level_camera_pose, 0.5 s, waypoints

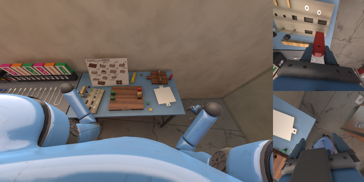R 432 670 218, 15 97 19, 66 5 -75, 94. L -497 701 339, -24 97 5, -17 1 -99, 39. Base. Camera 870, 0 84 54, 100 0 0
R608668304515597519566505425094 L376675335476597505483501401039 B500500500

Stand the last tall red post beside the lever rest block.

L423674341482597516439501421029
